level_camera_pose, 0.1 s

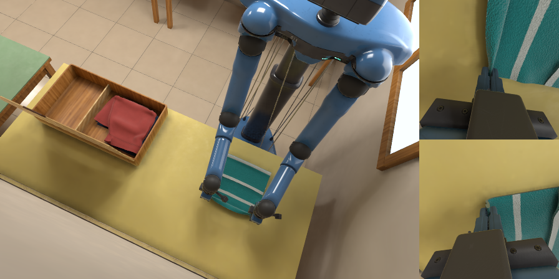R 111 1363 263, -1 100 -3, 41 3 91, 6. L 348 1363 157, -1 100 -3, 41 3 91, 6. Base. Camera 1403, 8 92 39, 100 -9 0
R528841316499600497541503591006 L587841289499600497541503591006 B500500500

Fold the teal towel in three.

R529838319498600495541506591007 L588838293498600495541505591000
